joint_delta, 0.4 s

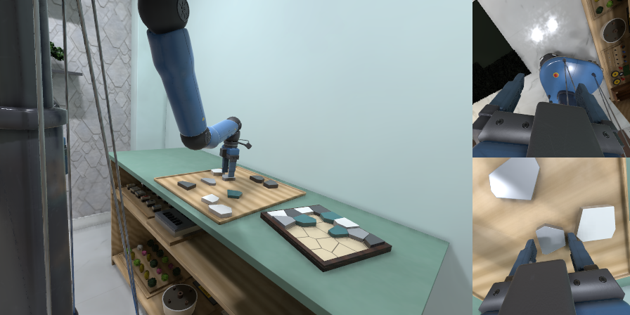R joints 25 24 76 0 -100 -139, 535 -430 802, 0 0 -100, 91 40 0, 59. L joints 2 -17 127 0 -111 -2, 321 225 817, 0 0 -100, 0 -100 0, 94. Torso joints 657. Base. Camera -563 -367 1133, 97 -8 -23, -6 -99 11

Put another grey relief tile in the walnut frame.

R500500480500519495481 B500500500
